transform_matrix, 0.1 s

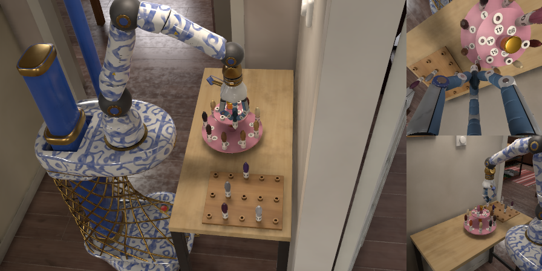R 458 34 1024, 0 0 -100, 83 56 0, 14, tips 0 -14 146, 13 7 146, -13 7 146. Base. Camera 601 -1028 2070, -16 67 -73, 99 15 -9
matrix: -0.557 0.831 0.004 0.458 0.831 0.557 -0.002 0.034 -0.004 0.002 -1.000 1.024; gripper: 0.014; thumb: 0.000 -0.014 0.146; index: 0.013 0.007 0.146; middle: -0.013 0.007 0.146
base: 0.000 0.000 0.000

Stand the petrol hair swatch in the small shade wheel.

matrix: -0.558 0.830 0.003 0.460 0.830 0.558 0.003 0.078 0.001 0.004 -1.000 1.051; gripper: 0.000; thumb: 0.000 -0.007 0.142; index: 0.003 0.002 0.140; middle: -0.002 0.001 0.140
